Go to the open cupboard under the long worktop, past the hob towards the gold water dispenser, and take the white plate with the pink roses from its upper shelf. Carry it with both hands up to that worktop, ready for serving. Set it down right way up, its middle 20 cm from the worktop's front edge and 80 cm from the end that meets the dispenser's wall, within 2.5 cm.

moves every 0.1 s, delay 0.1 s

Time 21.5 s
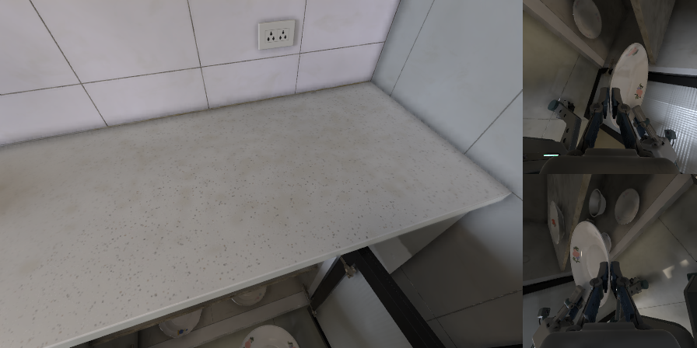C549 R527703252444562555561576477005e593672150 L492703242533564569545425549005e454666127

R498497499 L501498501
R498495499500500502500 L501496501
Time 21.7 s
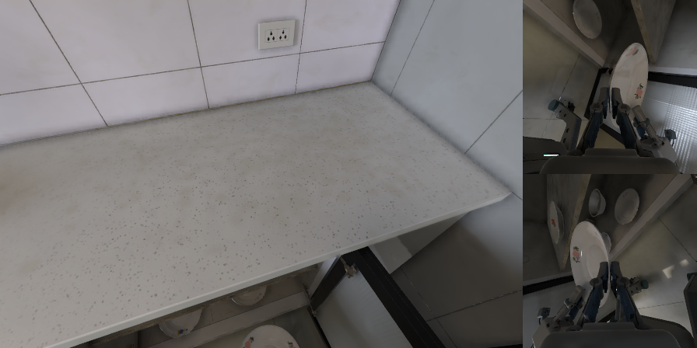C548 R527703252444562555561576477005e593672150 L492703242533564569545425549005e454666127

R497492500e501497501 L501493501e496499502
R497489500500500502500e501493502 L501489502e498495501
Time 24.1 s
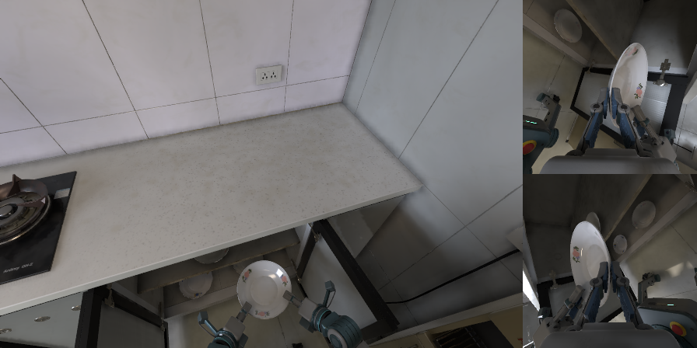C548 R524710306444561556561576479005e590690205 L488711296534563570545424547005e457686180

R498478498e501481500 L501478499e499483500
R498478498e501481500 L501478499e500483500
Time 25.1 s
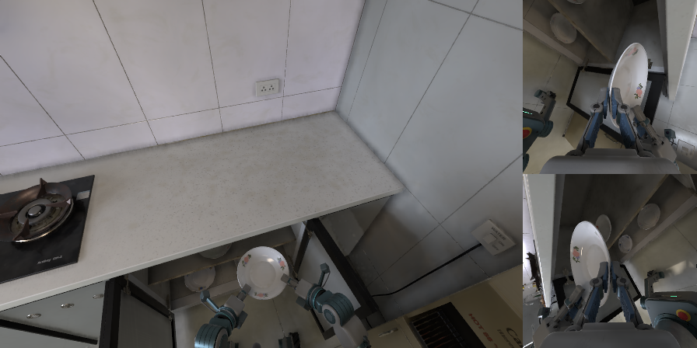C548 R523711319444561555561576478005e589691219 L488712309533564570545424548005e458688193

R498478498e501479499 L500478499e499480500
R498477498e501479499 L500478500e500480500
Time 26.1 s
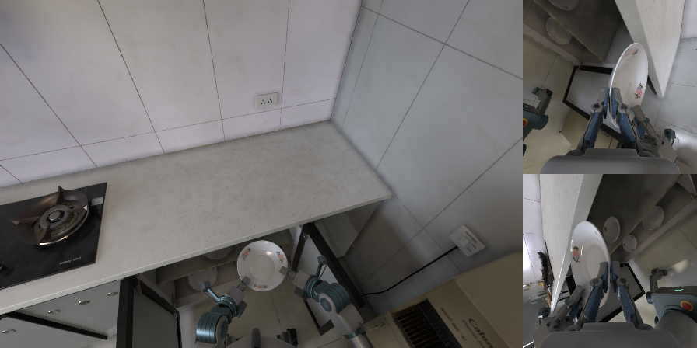C548 R523713326444561555561576478005e589691225 L487714316534564570544424548005e460689200

Re500499500
hold
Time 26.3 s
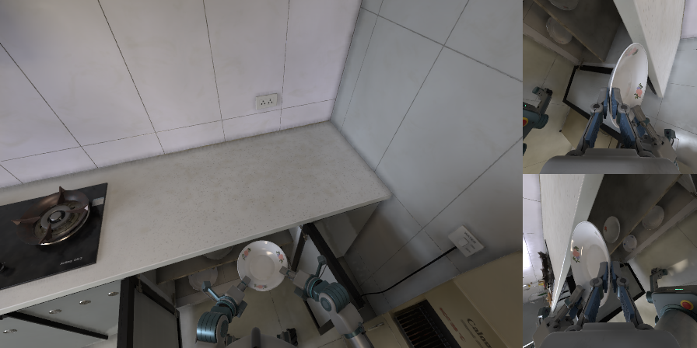C548 R523714326444562555561576477005e589691225 L487714316534564569545425548005e460689200

hold
hold
R497484501 L499484501
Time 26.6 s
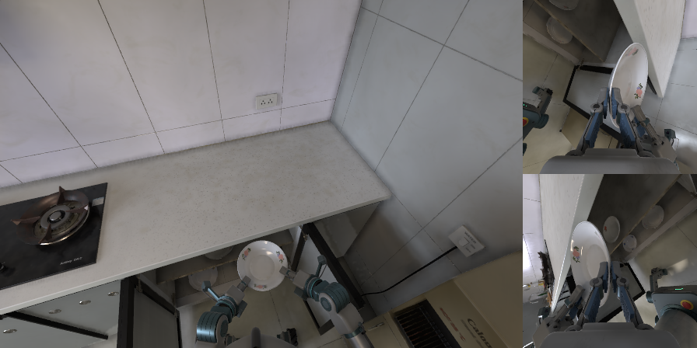C548 R523713326444562555561576478005e589691225 L487714316534564569545425548005e460689200

R495470504 L497470504501500498500
R488461513 L491461513
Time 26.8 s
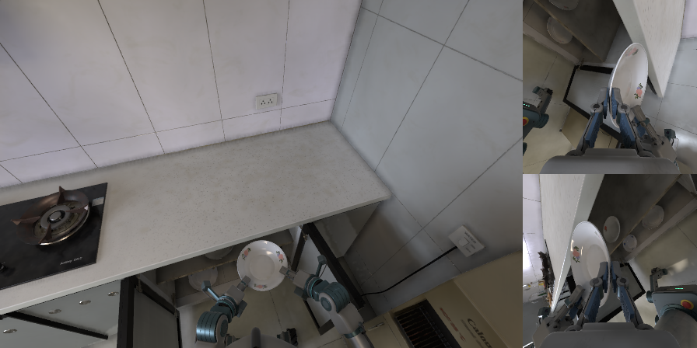C548 R522710326443562555561576478005e589692227 L487710316533564569545425548005e461689201

R481460523500501502500 L483460523
R472468533 L475469533
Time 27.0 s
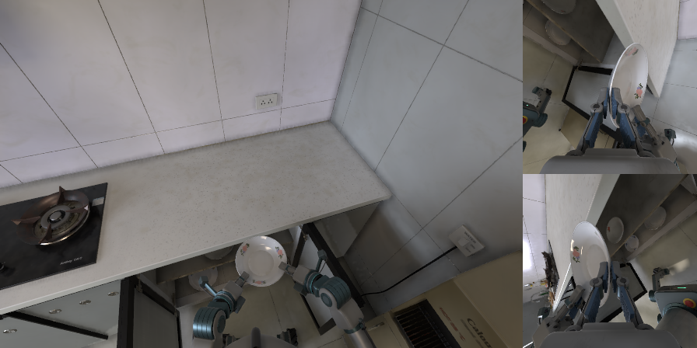C548 R519702330444562555561576478005e585695236 L484702320534564569545425548005e461692209

R467480539 L469481539502500498500
R464490541501501502500 L466490541
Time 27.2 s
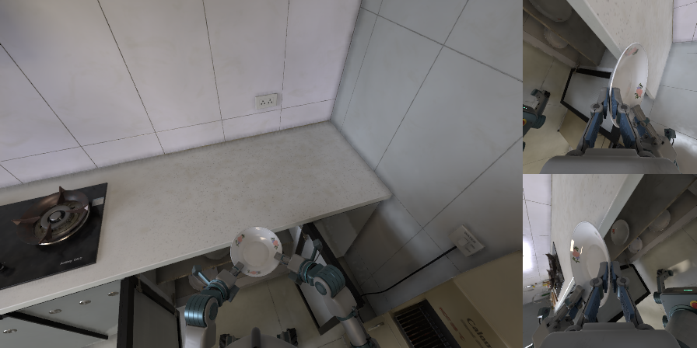C548 R514696337444562555561576478005e578697247 L478697327534564569544424548005e458696220

R464495541 L465495541502500499500
R464497541 L466498541502500499500
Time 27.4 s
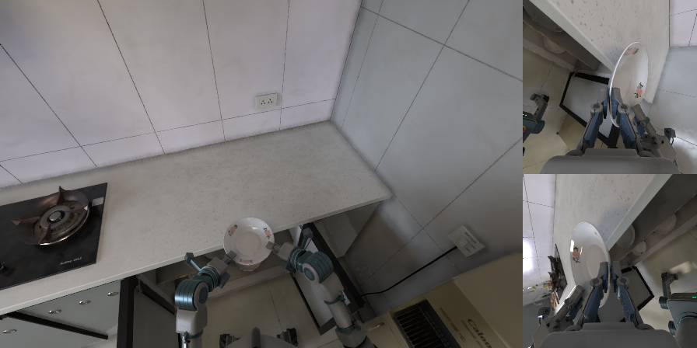C548 R506695346444561555561576478005e571698256 L471696336535564569544424548005e454699230

R465498541500502502500 L466499541
R465498541 L466499541503500499500
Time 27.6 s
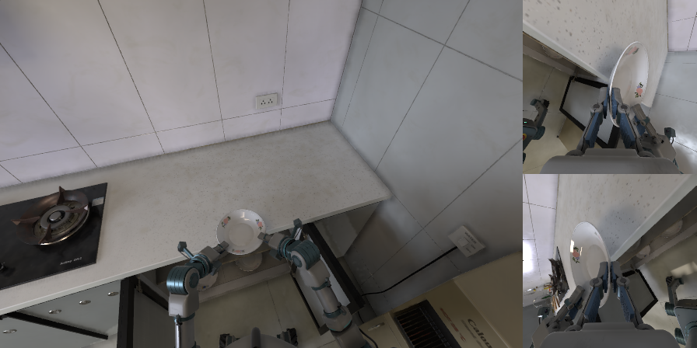C548 R499695355444561556562576479005e565697265 L464697345535564569544424548005e449699240

R465498541 L466498541
R465499540500502502500 L466498540
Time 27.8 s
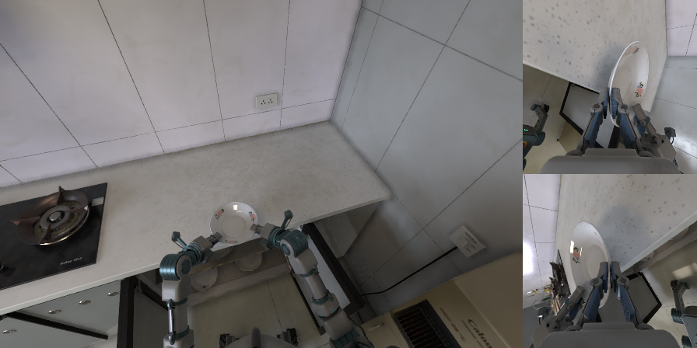C548 R492696364444561556562576479005e558695272 L457697354536563569544424547005e444699248

R466499540 L466499540
R467500540 L466500540
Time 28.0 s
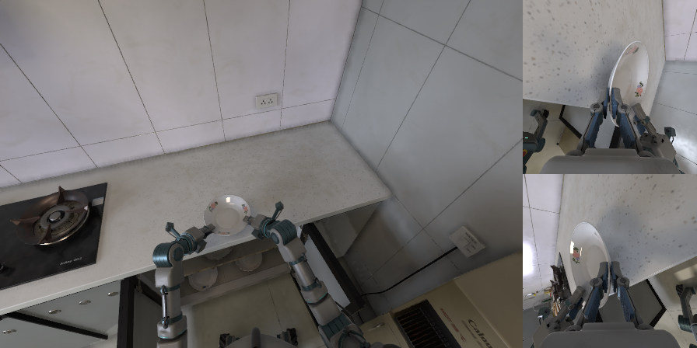C548 R484696373444561556561576479005e552691280 L450698363536563569544424547005e439697256

R468503539500503503500 L467502539503500500500
R473507534 L472506534
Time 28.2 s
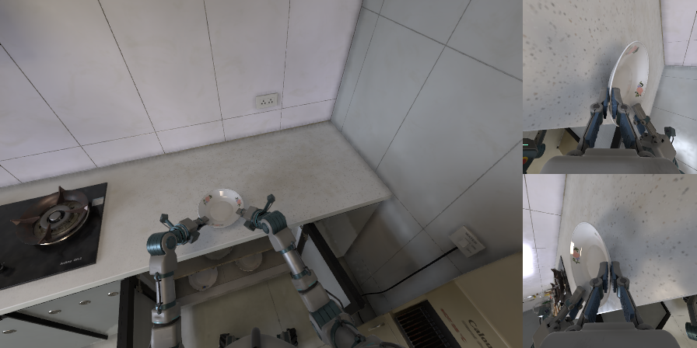C549 R477697382444561556561576479005e546687287 L443699372536563569544423546005e434695263

R479509527500502502500 L478509527
R488511516 L487511517
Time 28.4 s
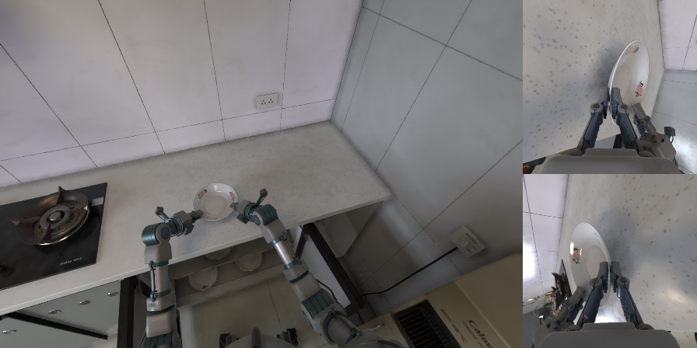C549 R472699389444560557561577479005e542683291 L437701379536562569545423546005e432693268

R496512507 L494512508
R500511502 L499510502
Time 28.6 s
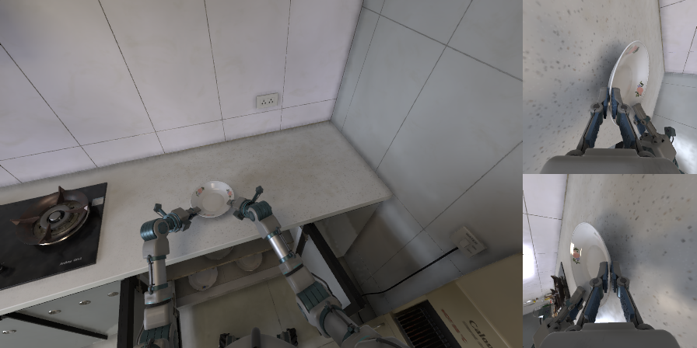C549 R469703392444560557561577480005e541682292 L435705382536562569545423546005e432692269

R501508501 L500507500
R502504500 L500504500
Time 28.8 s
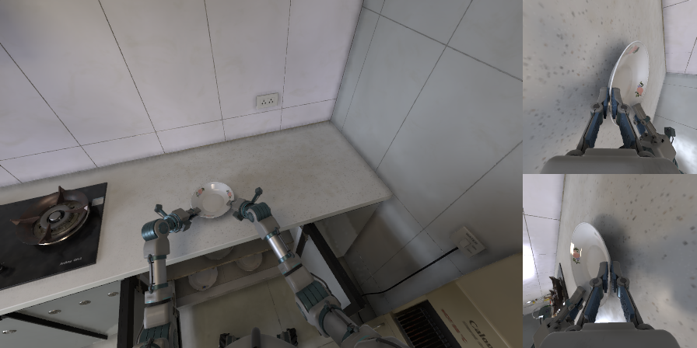C549 R469705392444559557561577480005e541682292 L435707382536562570545423546005e431693269

hold
hold
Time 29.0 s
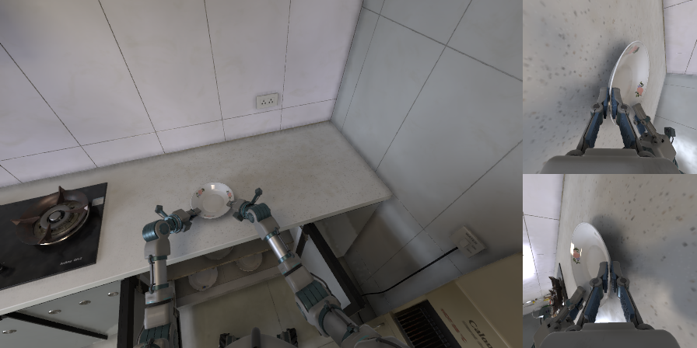C548 R469706393444559558561577480005e541682293 L434708383536562570545423545005e431693269

hold
R502501500498502501518 L500500499501499499518
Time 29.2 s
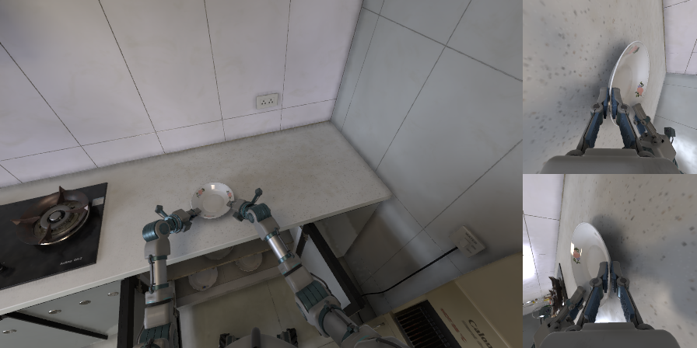C548 R469706393444559558560577480005e541682293 L434708383536562570545423545005e431693269

hold
L500500499501500500500
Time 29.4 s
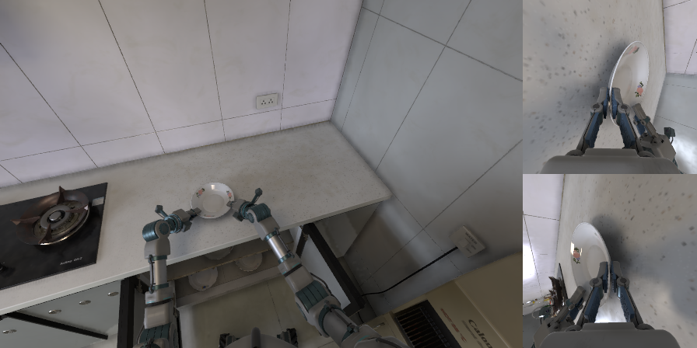C548 R469706393444559558560577479009e540682293 L434708383536562570544423545016e431693269

hold
R501497497 L500496498
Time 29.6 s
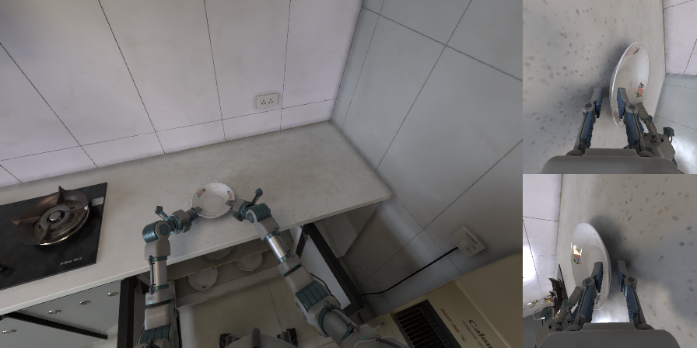C549 R469706393444560558560577478024e540682292 L434708383536561570544422545024e431693268

R505493493 L498493494
R510489490 L495488488
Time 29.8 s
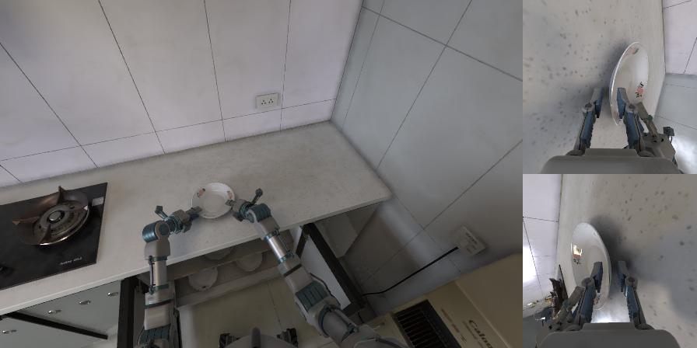C549 R469706392444560558560577478024e541683291 L434708382536561570544422545024e431693268

R513485487 L493485484
R515483485500500500507 L492482481500500500507
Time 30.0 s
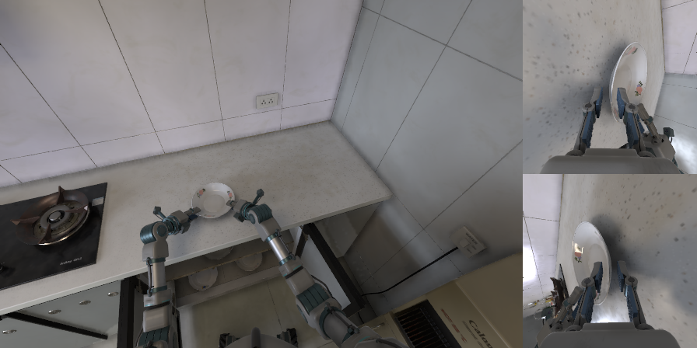C549 R472704390444560558559577478024e543685289 L433705379536561571544422545024e430694265

R519478482 L490478476
R524474479500500500540e520508491 L486473472500500500540
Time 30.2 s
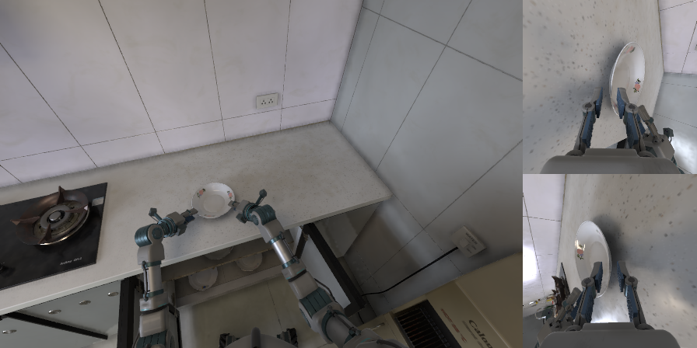C549 R475700387444560558559577478031e546687287 L430702375536561571544422545029e428694262

R527469479500500500540 L483468471500500500540
R529466482500499500540 L481466472500500500540
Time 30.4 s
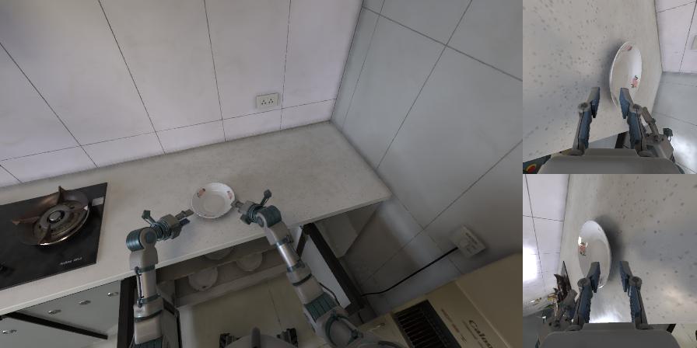C549 R480694382444560558559577478047e550689284 L427696369536561571544422545047e425695259

R524471486500499500540 L484471477500501500540
R517479491 L488479483
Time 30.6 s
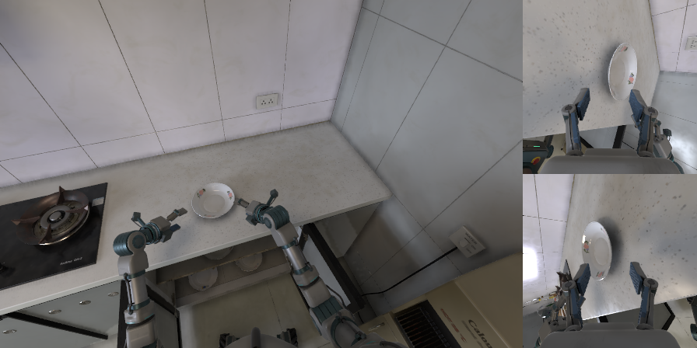C548 R486687379444559558560577478085e554690284 L422689364535561571544422545085e422694258

R509489495 L494488491
R504495498
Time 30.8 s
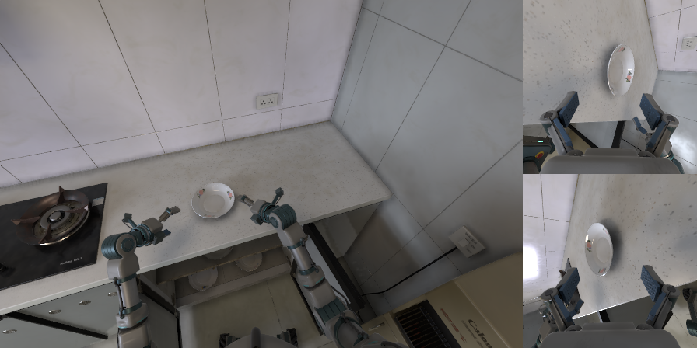C548 R489684377444559558560577478096e555690284 L420685361536561571544422545096e420694257

hold
hold
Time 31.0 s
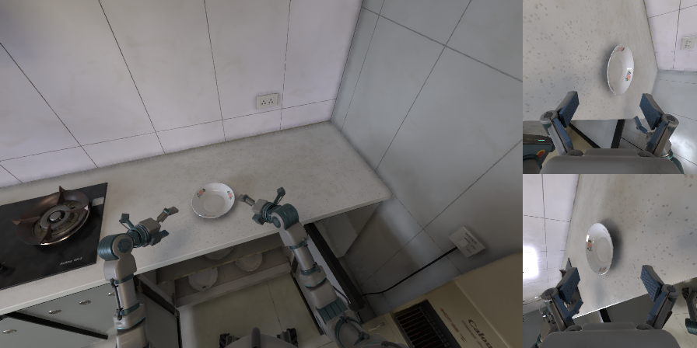C548 R489684377444560558560577478096e555690284 L420685361536561571544422545096e420694258

hold
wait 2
R502498499
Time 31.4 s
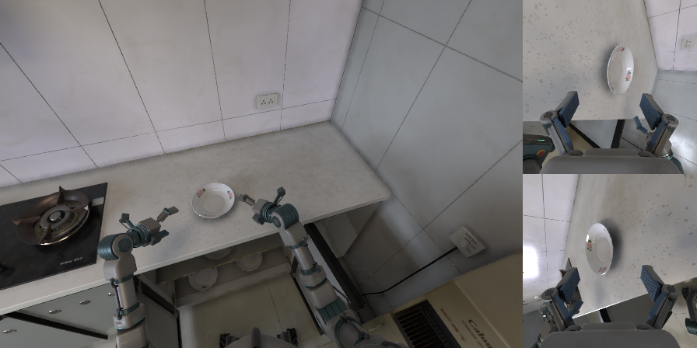C548 R489684377444560558560577478096e555690284 L420685361536561571544422545096e420694258

hold
hold
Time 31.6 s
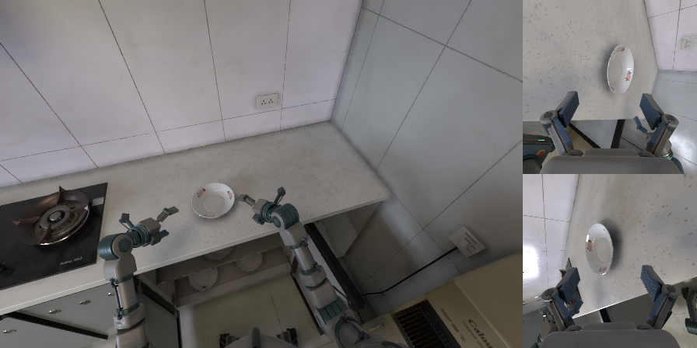C548 R490683377444560558560577478096e555690284 L420685361536561571544422545096e420694258

hold
hold
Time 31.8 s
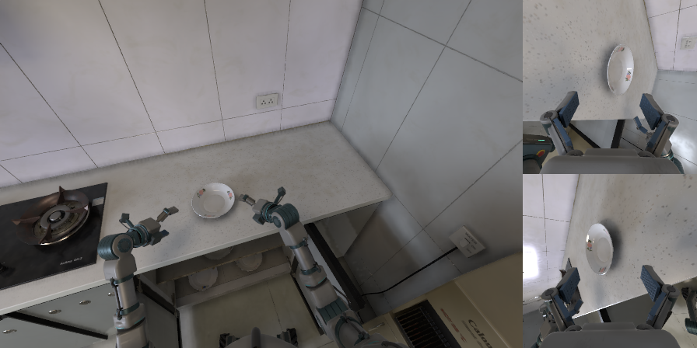C548 R490683377444560558560577478096e555690284 L420685361536561571544422545096e420694258

hold
hold
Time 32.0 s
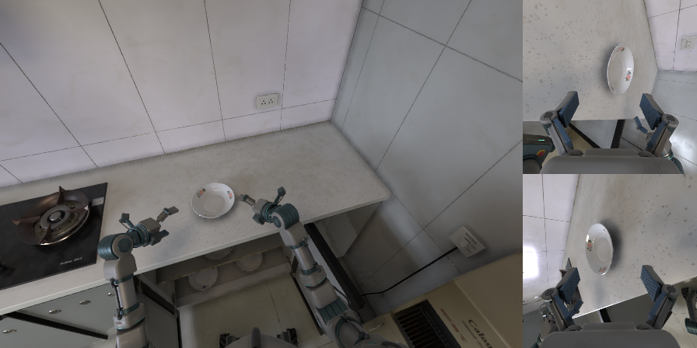C548 R490684377444560558560577478096e555690284 L420685361536561571544422545096e420694258

hold
hold
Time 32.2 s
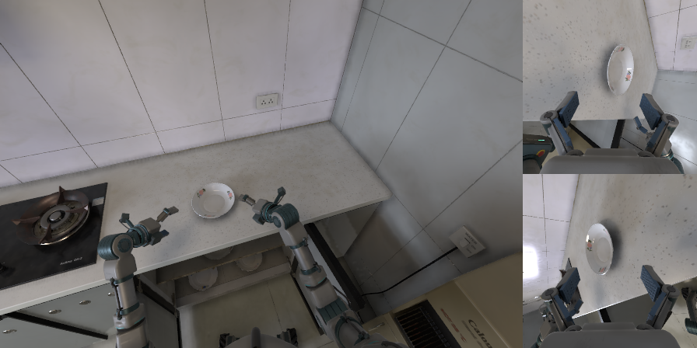C548 R490684377444560558560577478096e555690284 L420685361536561571544422545096e420694258

hold
hold
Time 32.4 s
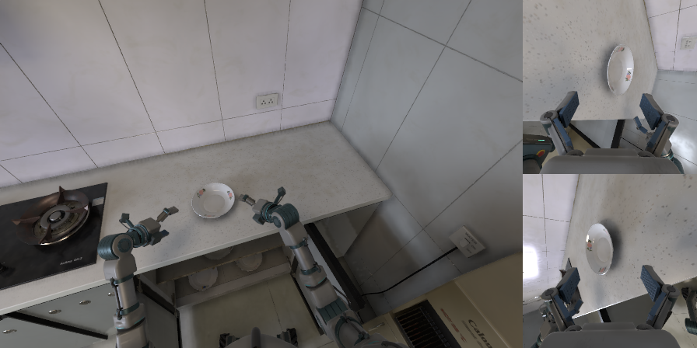C548 R490684377444560558560577478096e555690284 L420685361536561571544422545096e420694258

done
